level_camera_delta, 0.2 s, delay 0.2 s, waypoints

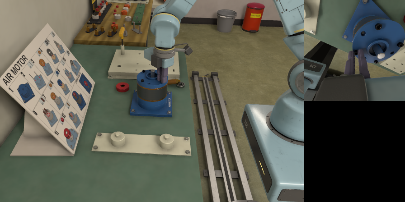R 46 460 778, 0 100 0, -67 0 74, 8. Base. Camera 574, 1 58 81, 100 -2 0

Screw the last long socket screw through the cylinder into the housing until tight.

R496500498500609500492 B500499500
